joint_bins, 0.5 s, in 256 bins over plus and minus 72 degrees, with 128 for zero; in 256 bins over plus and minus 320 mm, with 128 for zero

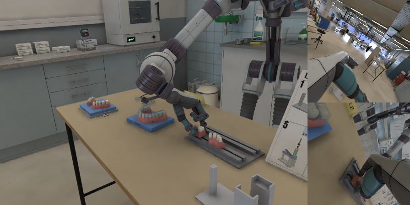R joints 61 23 -48 67 97 -93 -147, 702 -27 49, 19 61 -77, -96 29 0, 13, tips 21 34 153, 23 80 155, 8 54 91. L joints 40 33 0 124 45 -66 77, 715 221 463, 43 -81 -40, -89 -45 -5, 119, tips 21 13 152, 30 -130 154, 6 -130 154. Torso joints 526. Camera 1411 376 449, -71 -61 -34, -64 77 -6

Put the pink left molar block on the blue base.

124 145 136 148 134 133 145 0 128 128 128 128 128 128 128 128 126 128 128 128 128 128 128 128 255 128 128 128 128 128 128 128 128 128 128
